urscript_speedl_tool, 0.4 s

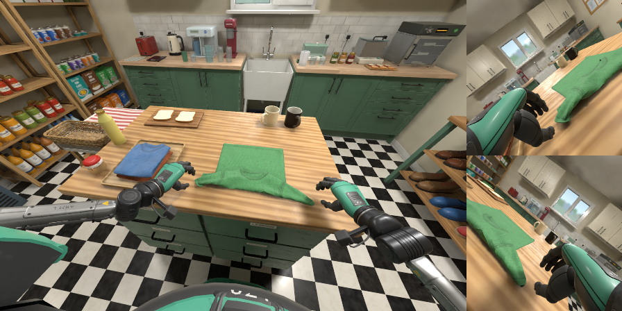R 300 467 280, -6 87 49, -11 -50 86, 30, tips 15 24 124, 21 69 125, 4 69 126, -13 70 122, -28 72 110. L -167 467 350, 21 87 46, -34 50 -80, 31, tips 15 -24 125, 21 -70 126, 4 -70 125, -13 -70 122, -28 -72 109. Base. Head 9 43. Camera 1418, 0 70 71, 100 0 0

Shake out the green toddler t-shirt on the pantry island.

speedl(in_tool([0.053, 0.077, -0.021, 0.41, -0.07, 0.19]), a=5) # right
rq_move(148) # right
set_thumb([0.000, -0.006, 0.000]) # right
set_index([0.000, 0.006, 0.000]) # right
set_middle([0.000, 0.006, 0.000]) # right
set_ring([0.000, 0.006, 0.000]) # right
set_little([0.000, 0.006, 0.000]) # right
speedl(in_tool([0.039, -0.079, -0.023, -0.40, -0.08, -0.20]), a=5) # left
rq_move(149) # left
set_thumb([0.000, 0.005, 0.000]) # left
set_index([0.000, -0.006, 0.000]) # left
set_middle([0.000, -0.006, 0.000]) # left
set_ring([0.000, -0.006, 0.000]) # left
set_little([0.000, -0.006, 0.000]) # left
set_base([0.000, 0.000, 0.000])
set_head([0.00, 0.00])
